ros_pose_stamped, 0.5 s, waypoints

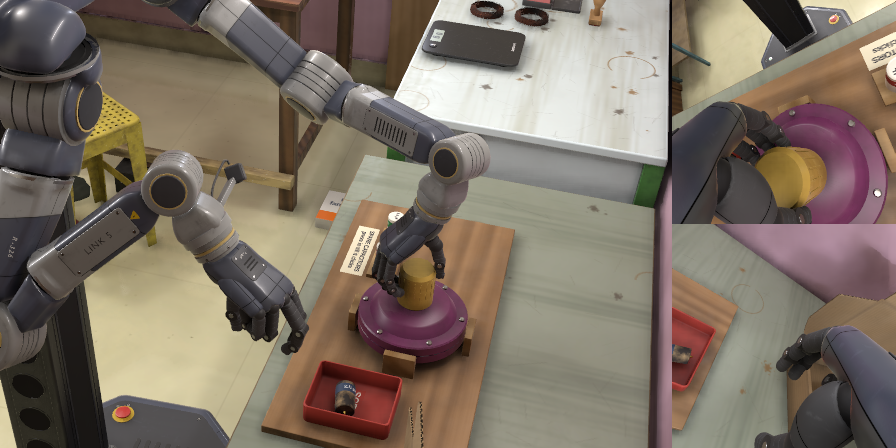R 366 -276 247, 0 0 -100, 97 -23 0, 60, tips 15 9 124, 23 84 126, 6 84 125, -10 40 66, -21 39 59. L 537 14 137, 32 6 -94, 93 17 33, 55, tips 14 -12 124, 21 -82 125, 4 -82 125, -13 -75 122, -28 -77 109. Base. Camera 599 -1160 1123, -13 78 -61, 98 19 4
right_pose: {position: {x: 0.3663, y: -0.2756, z: 0.2474}, orientation: {x: 0.784, y: 0.620, z: 0.000, w: 0.000}}
right_gripper: {position: 0.0604}
right_thumb: {thumb_x: 0.0147, thumb_y: 0.0088, thumb_z: 0.1241}
right_index: {index_x: 0.0232, index_y: 0.0843, index_z: 0.1256}
right_middle: {middle_x: 0.0062, middle_y: 0.0841, middle_z: 0.1251}
right_ring: {ring_x: -0.0097, ring_y: 0.0402, ring_z: 0.0659}
right_little: {little_x: -0.0214, little_y: 0.0395, little_z: 0.0591}
left_pose: {position: {x: 0.5371, y: 0.0142, z: 0.1372}, orientation: {x: 0.632, y: 0.757, z: 0.128, w: 0.106}}
left_gripper: {position: 0.0554}
left_thumb: {thumb_x: 0.0141, thumb_y: -0.0116, thumb_z: 0.1242}
left_index: {index_x: 0.0213, index_y: -0.0817, index_z: 0.1252}
left_middle: {middle_x: 0.0042, middle_y: -0.0823, middle_z: 0.1254}
left_ring: {ring_x: -0.0127, ring_y: -0.0749, ring_z: 0.1216}
left_little: {little_x: -0.0276, little_y: -0.0774, little_z: 0.1090}
base: {forward: 0.0000, left: 0.0000, turn_left: 0.000}

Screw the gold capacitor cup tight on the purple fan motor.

right_pose: {position: {x: 0.3660, y: -0.2753, z: 0.2475}, orientation: {x: 0.784, y: 0.620, z: 0.000, w: 0.000}}
right_gripper: {position: 0.0601}
right_thumb: {thumb_x: 0.0147, thumb_y: 0.0089, thumb_z: 0.1242}
right_index: {index_x: 0.0232, index_y: 0.0845, index_z: 0.1256}
right_middle: {middle_x: 0.0063, middle_y: 0.0841, middle_z: 0.1251}
right_ring: {ring_x: -0.0097, ring_y: 0.0402, ring_z: 0.0660}
right_little: {little_x: -0.0212, little_y: 0.0395, little_z: 0.0585}
left_pose: {position: {x: 0.5368, y: 0.0142, z: 0.1369}, orientation: {x: 0.569, y: 0.804, z: 0.141, w: 0.102}}
left_gripper: {position: 0.0632}
left_thumb: {thumb_x: 0.0144, thumb_y: -0.0066, thumb_z: 0.1243}
left_index: {index_x: 0.0215, index_y: -0.0864, index_z: 0.1253}
left_middle: {middle_x: 0.0039, middle_y: -0.0869, middle_z: 0.1257}
left_ring: {ring_x: -0.0127, ring_y: -0.0799, ring_z: 0.1216}
left_little: {little_x: -0.0276, little_y: -0.0824, little_z: 0.1090}
